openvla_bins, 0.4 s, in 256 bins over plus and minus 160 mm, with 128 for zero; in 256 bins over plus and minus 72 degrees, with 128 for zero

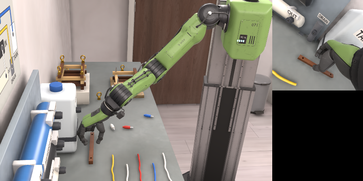R -172 195 1243, -7 89 45, -99 -2 -11, 33, tips 15 23 124, 24 70 126, 6 71 125, -10 40 66. Base. Camera 784, 5 -90 -43

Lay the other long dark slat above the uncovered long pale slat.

126 153 141 127 128 126 48 129 137 126 128 123 127 128 123 127 128 128 126 128 128 128
